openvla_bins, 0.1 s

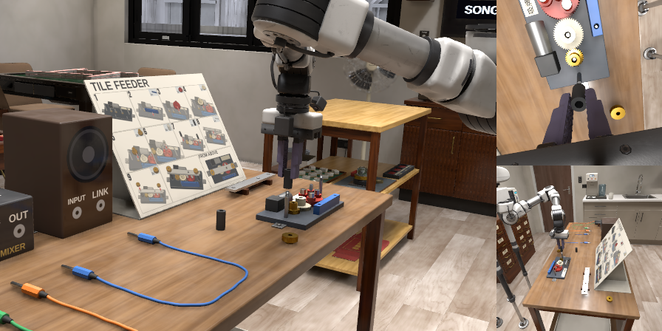R 80 12 1171, -5 98 21, 86 15 -48, 16. Base. Camera 373, 5 -97 -22

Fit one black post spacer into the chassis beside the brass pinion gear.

128 129 128 128 128 128 0 128 128 128
